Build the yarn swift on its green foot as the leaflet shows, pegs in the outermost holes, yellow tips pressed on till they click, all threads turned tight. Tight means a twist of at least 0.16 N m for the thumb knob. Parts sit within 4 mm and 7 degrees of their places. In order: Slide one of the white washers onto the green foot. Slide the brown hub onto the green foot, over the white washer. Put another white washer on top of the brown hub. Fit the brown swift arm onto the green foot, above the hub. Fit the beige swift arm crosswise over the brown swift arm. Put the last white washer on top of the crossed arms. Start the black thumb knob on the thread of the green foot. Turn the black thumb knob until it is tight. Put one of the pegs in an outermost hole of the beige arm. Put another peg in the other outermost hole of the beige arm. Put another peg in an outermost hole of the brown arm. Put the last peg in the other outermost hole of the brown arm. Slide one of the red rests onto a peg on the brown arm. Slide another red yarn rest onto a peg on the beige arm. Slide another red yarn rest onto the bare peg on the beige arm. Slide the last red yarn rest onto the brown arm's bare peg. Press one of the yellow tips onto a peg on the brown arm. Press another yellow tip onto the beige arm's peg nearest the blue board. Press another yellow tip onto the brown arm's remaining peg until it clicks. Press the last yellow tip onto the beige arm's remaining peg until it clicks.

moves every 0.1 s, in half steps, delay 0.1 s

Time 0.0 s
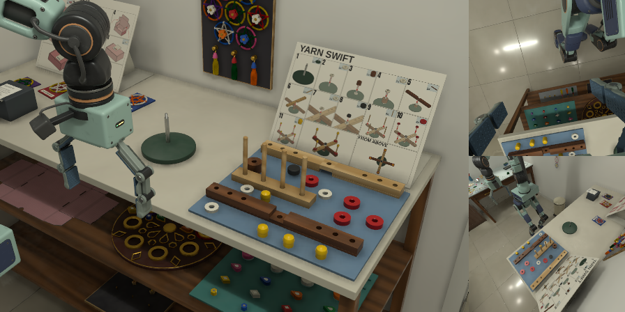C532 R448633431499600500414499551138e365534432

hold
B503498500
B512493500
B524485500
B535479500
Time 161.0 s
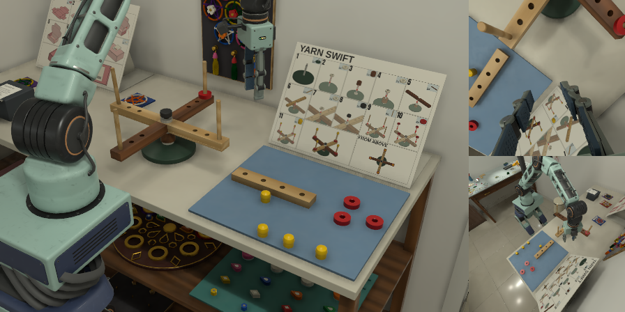C532 R515657583500600501465499594052e448564531

R569536421
R569536421
R567534423
R567534423e541518487
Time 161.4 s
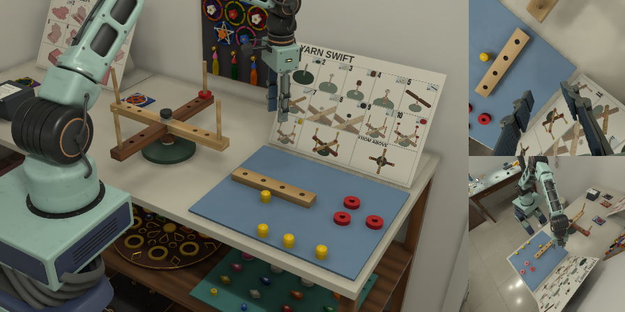C532 R529665567499600501465499594052e457565527

R567536423
R567536423
R569536421
R567534423
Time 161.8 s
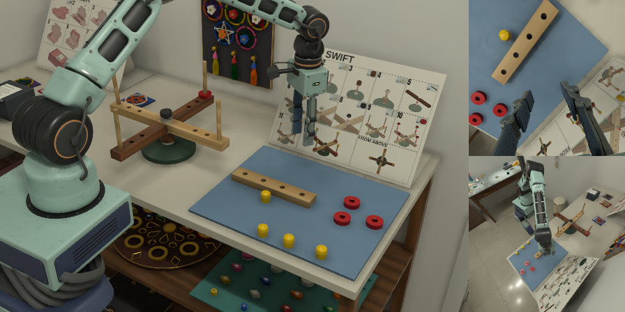C532 R544673550499600500465499594052e468570523

R567534421
R569534423
R567538425
R563540428498500498500
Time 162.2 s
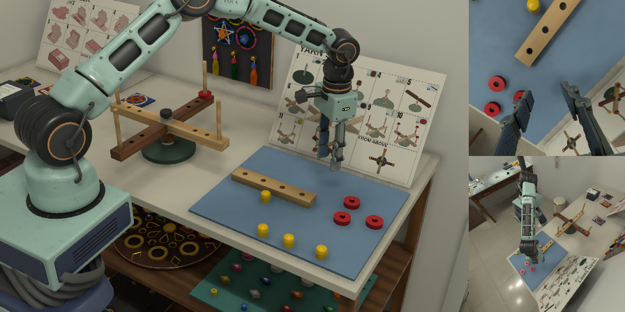C532 R559680533499600501465499594052e480577517

R548538443
R532532464500500498500
R517520483
hold
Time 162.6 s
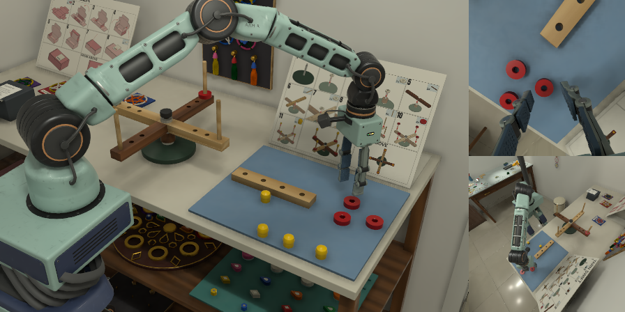C532 R570688521499600500465500594052e489586511

hold
hold
R502522500
R502542500
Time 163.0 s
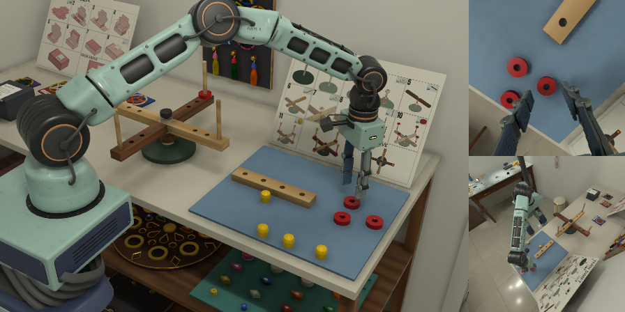C532 R571689521500600500465500594052e490586510

R502550502
R502540502
R500522500
hold
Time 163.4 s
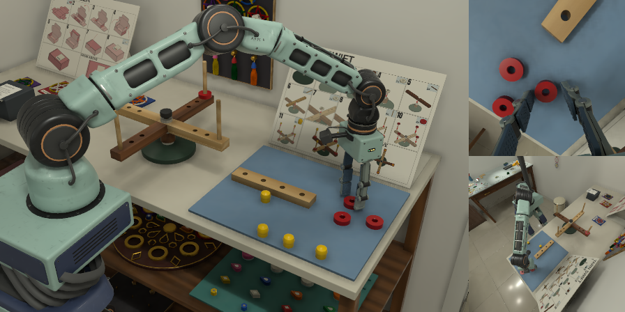C532 R571698521500600500465500594052e492591511

R500500500
R500500500
R500500500500500500482
hold
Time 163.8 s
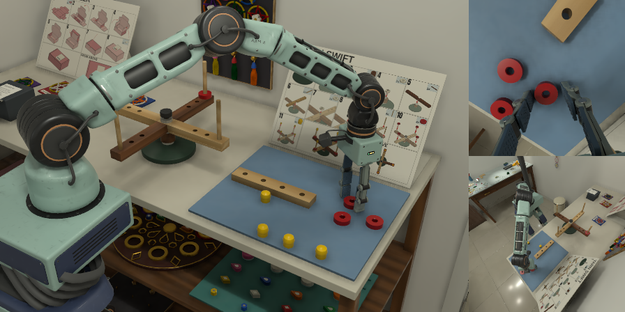C532 R571699521500600500465500594052e492592511

hold
hold
hold
R500500500500500500495
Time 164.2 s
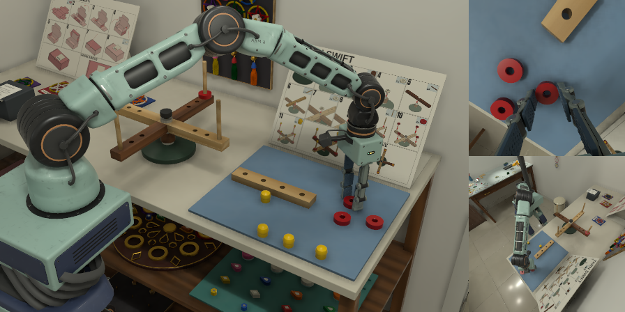C532 R571699521500600500465500594039e492592511

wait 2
R500474500
R500444500
R500414500e482460499
R496400500e478456499
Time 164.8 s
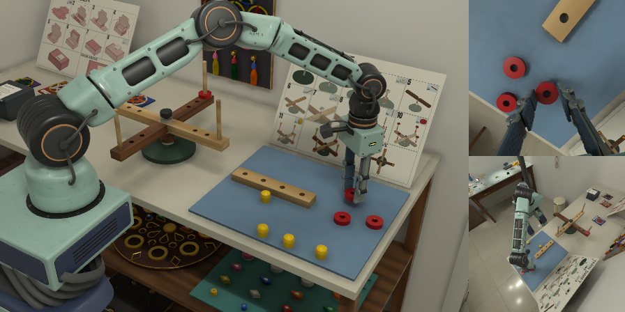C532 R571691521500600500465500594039e491588510

R488392507
R481390511
R467398518
R454408529
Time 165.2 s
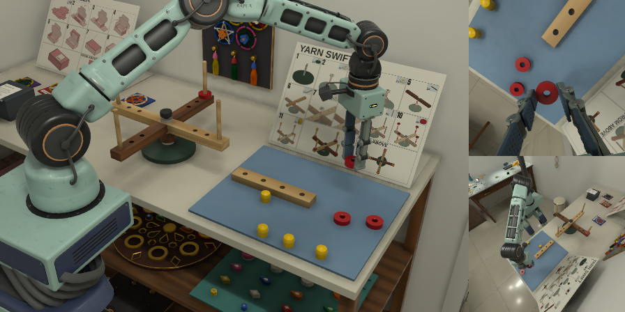C532 R568668523501600500465500594039e485577510

R438420540
R427438547500498502500
R417456551500496502500
R412468558
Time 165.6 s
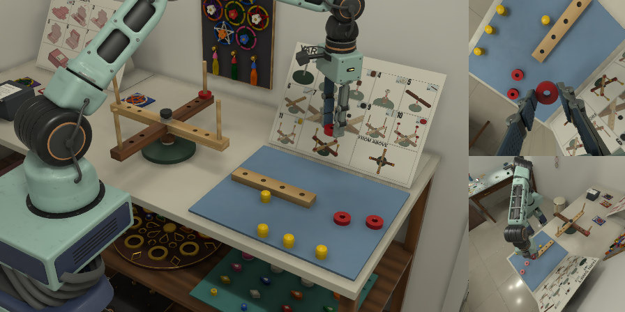C532 R554652531501600500464500593039e472564512

R408480560498498500500
R408488560e431466515
R406490558500496502500e433470510
R408490558
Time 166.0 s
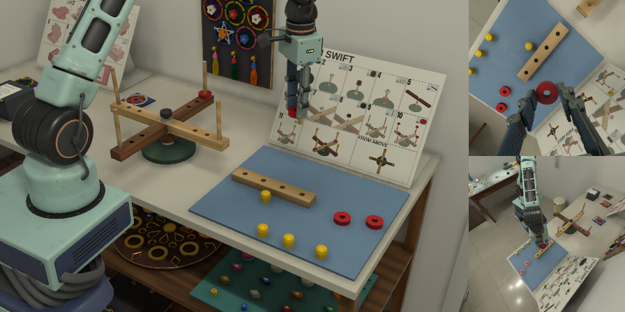C532 R534648544501600500462501593039e456554514

R408490558500496502500
R408490560
R406490560500498502500
R406488560500498502500
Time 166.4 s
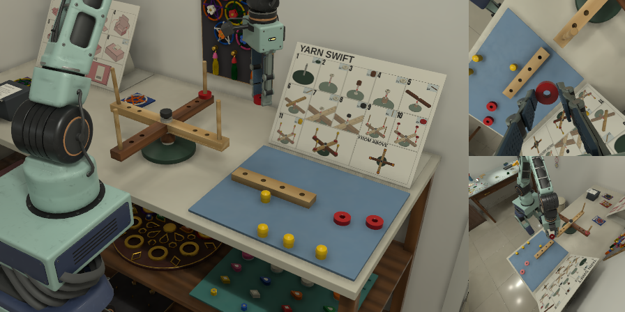C532 R514646556501600500460500592039e443548514

R408488560500496500500
R406490562
R406490560500496502500
R408490558
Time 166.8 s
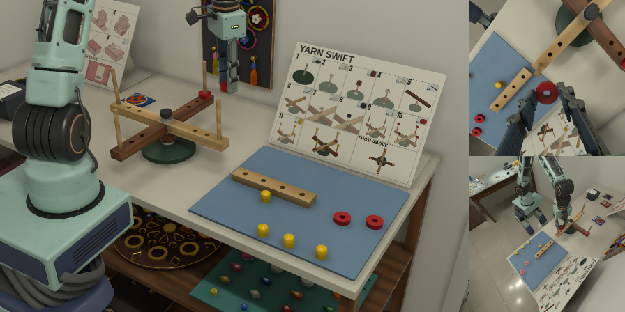C532 R493643569501600500458501591039e433545513

R408490558502498502500
R406490560502496500500
R406490560500496500500
R406490560e465506516
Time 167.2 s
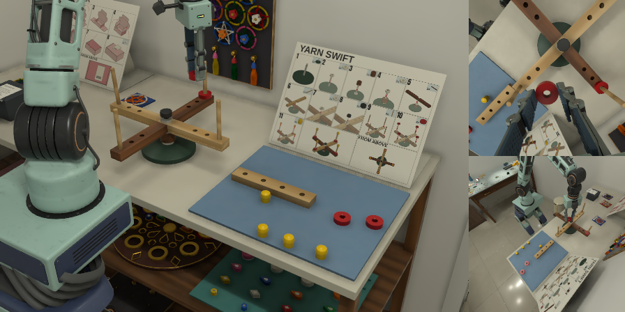C532 R473641582501600500456500590039e425544513

R406490560500498502500e465508518
R406490560502496502500e467510518
R406490558
R408490558500498500500
